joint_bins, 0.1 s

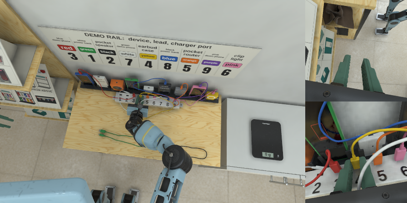R joints 106 20 -124 82 6 -55 -62, 691 -134 52, 91 0 -42, 0 -100 0, 15. L joints 98 78 -75 85 112 -92 -89, 442 480 169, -6 -41 -91, -99 12 1, 22. Torso joints 450. Base. Camera 343 -249 1123, 30 4 -95, 12 -99 0

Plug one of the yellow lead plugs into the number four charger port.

128 128 128 128 128 128 128 0 128 128 128 128 128 128 128 52 128 128 128 128
